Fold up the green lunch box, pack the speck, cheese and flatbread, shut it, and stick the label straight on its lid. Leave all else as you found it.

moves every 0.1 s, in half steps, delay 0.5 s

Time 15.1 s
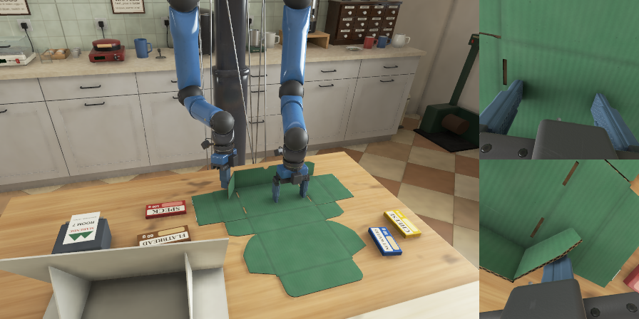C532 R494667461504599484447489416000e455612538 L547675459500600499404500472093e553606538

R528510526506530501500
R519510526503530499500
R511508523503528499500
R509506515503528499500
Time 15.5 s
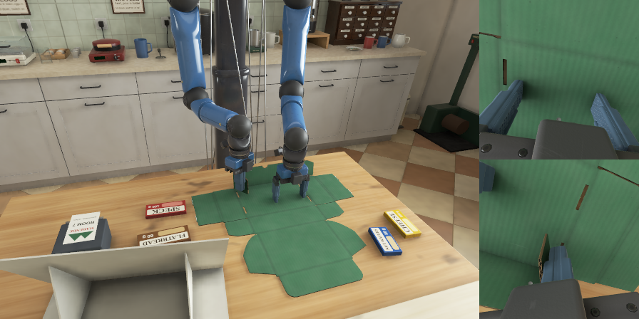C532 R506668463501600494429497430000e461611531 L547675459500600499404500472093e553606538

R501500503501528498500
R479474475497528497500
R455444449495526497500
R441428446495516497500
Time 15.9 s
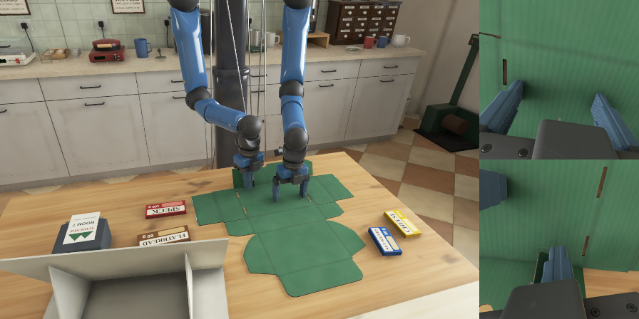C532 R511669469500600498415499447000e461611532 L547675459500600499404500472093e553606538

R439430450497506497540
R462456430502502496540
R491482401504500495540
R508506387504498495540
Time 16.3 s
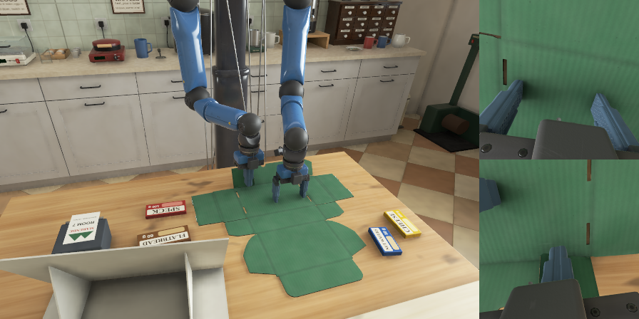C532 R509667469501600497406500465000e460612533 L547675459500600499404500472093e553606538

R517526391506498496540
R520548404508500497540
R520566419506500501540
R517570440504500502540
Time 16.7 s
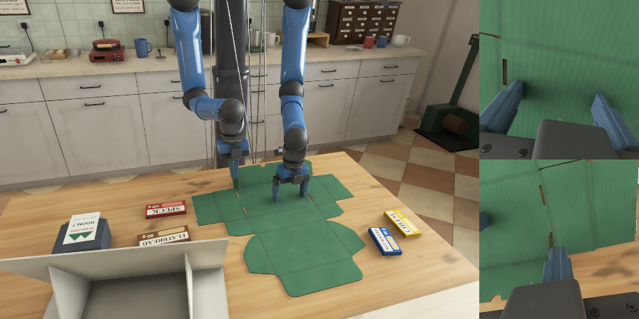C532 R497652454505600495404503472000e461610524 L547675459500600499404500472093e553606538

R515564458502500501529
R513560477502500501500
R509554491
R506534496
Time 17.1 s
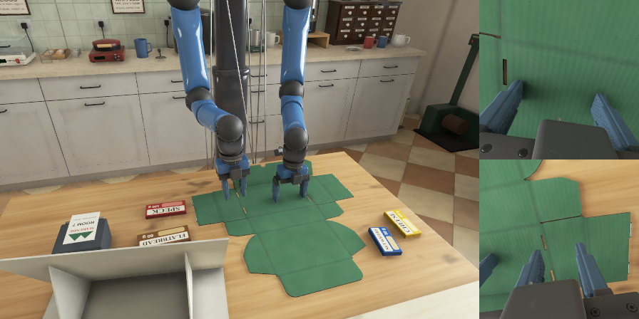C532 R500657435507600499404507472050e466604508 L547675459500600499404500472093e553606538

R503514497
hold
hold
hold
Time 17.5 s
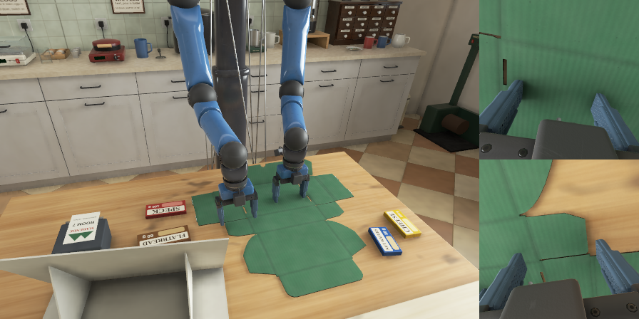C532 R503672425506600502404507472094e471596495 L547675459500600499404500472093e553606538

R510504498 L499536506
R519506498501498498500 L496536505
R519506498
R519504498
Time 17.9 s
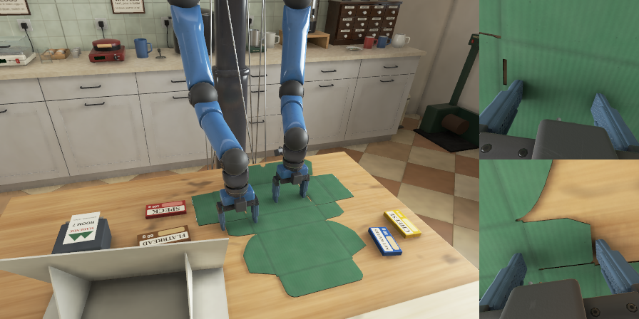C532 R503674425506600502404507472094e471596495 L547675459500600499404500472093e553606538

hold
hold
R517498497
R517490497
